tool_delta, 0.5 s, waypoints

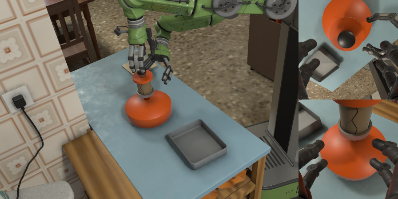R -89 767 1086, -27 54 -79, -95 0 32, 75, tips 18 -45 147, 18 45 147, -18 45 147, -18 -45 147. L -113 630 1018, 0 100 0, 31 0 95, 100, tips 18 58 147, 18 -58 146, -18 -58 146, -18 58 146. Base. Camera 900, -9 62 78, 99 14 0

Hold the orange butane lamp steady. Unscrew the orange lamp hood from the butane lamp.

R499504508500500500501t500499500i500501500m500501500r500499500 L504499510500500500486t500490500i500509500m500509500r500491500 B500500500
